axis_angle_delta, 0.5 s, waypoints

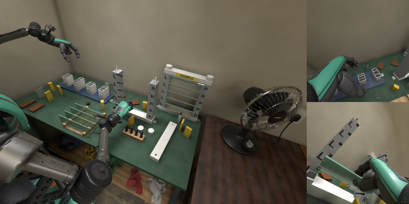R 605 -127 114, 81 12 -58, 57 11 82, 0, tips 15 37 124, 24 51 125, 6 53 125, -11 43 56, -22 42 51. L 518 300 318, 15 -42 -90, -94 -34 0, 65, tips 15 -6 124, 24 -86 125, 6 -87 125, -10 -41 66, -22 -39 59. Base. Camera 121 -642 721, 65 45 -62, 63 -77 10

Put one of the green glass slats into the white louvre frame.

right position: 1.0 0.6 -0.7; rotation: -0.66 -0.06 0.75 0.3; thumb: 0.3 1.9 -0.7; index: -0.3 -0.9 -0.4; middle: -0.1 -0.8 -0.4; ring: 0.0 0.0 0.0; little: 0.0 0.0 0.0
left position: 0.0 0.0 0.0; gripper: 6.6; thumb: 0.0 0.0 0.0; index: 0.0 -0.1 0.0; middle: 0.0 -0.1 0.0; ring: 0.0 0.0 0.0; little: 0.1 0.0 0.0
base: 0.0 0.0 0.0
